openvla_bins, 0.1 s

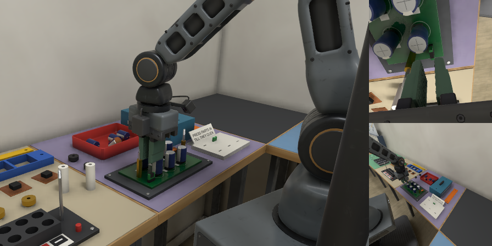R -72 67 724, -7 94 32, 80 25 -55, 15. Base. Camera 378, 7 -95 -32

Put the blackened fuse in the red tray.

128 136 130 128 128 128 39 128 128 128
